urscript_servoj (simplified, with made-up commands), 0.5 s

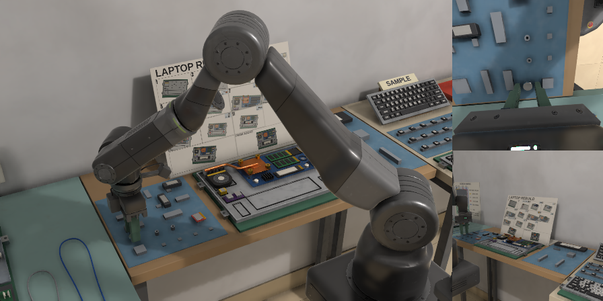R joints -53 53 75 0 52 143, 450 415 26, -1 0 -100, -100 0 1, 30. Torso joints 433. Base. Camera -507 653 835, 76 -38 -52, -45 -89 -1
servoj([-0.9285, 0.9203, 1.3124, 0.0080, 0.9132, 2.4931])
rq_move(186)
set_torso([0.433])
set_base([0.000, 0.000, 0.0000])

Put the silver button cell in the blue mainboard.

servoj([-0.9267, 0.9265, 1.3156, 0.0160, 0.8981, 2.4860])
rq_move(255)
set_base([0.000, 0.000, 0.0001])
